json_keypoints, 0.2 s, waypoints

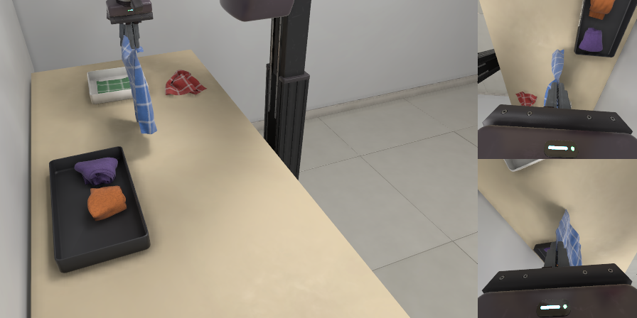R 487 -79 283, 22 33 -92, -96 24 -14, 2. L 486 185 377, 0 -14 -99, 100 0 0, 2. Base. Camera 634 1334 803, -30 -74 -60, -93 37 0
{"right": {"points": [460.2, -118.7, 393.2, 497.3, -81.2, 284.9, 476.4, -75.9, 281.7]}, "left": {"points": [486.9, 201.8, 495.6, 497.3, 185.4, 376.6, 475.6, 185.5, 376.7]}, "base": [0.0, 0.0, 0.000]}

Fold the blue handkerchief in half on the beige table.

{"right": {"points": [480.3, -110.0, 419.0, 504.5, -87.0, 303.2, 481.8, -84.1, 301.3]}, "left": {"points": [493.8, 209.5, 470.9, 504.5, 193.1, 352.0, 482.4, 193.2, 352.1]}, "base": [0.0, 0.2, 0.000]}
